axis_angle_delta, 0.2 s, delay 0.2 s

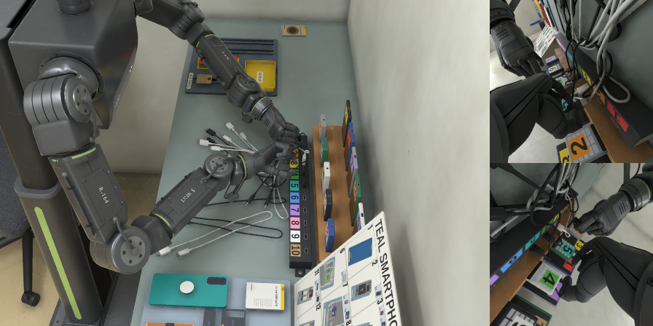R 516 3 108, 98 -12 -14, 12 99 0, 13, tips 14 21 91, 14 58 91, 5 37 63, -9 34 55, -18 32 50. L 524 131 76, 92 5 -38, -6 100 0, 4, tips 15 -28 90, 16 -50 92, 5 -38 53, -9 -36 47, -18 -35 43. Base. Camera 492 -991 1109, -7 70 -71, 99 11 0

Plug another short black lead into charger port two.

right position: 0.1 0.7 -0.3; rotation: 0.32 0.61 0.72 0.1; gripper: 1.3; thumb: 0.0 -0.1 0.0; index: 0.0 0.0 0.0; middle: 0.0 0.0 0.0; ring: 0.0 0.0 0.0; little: 0.0 0.0 0.0
left position: 1.3 0.1 -0.6; rotation: 0.13 -0.97 0.20 0.4; gripper: 0.0; thumb: 0.0 -0.8 -0.4; index: 0.0 0.8 -0.4; middle: 0.0 0.0 0.0; ring: 0.0 0.0 0.0; little: 0.0 0.0 0.0
base: 0.0 0.0 0.0
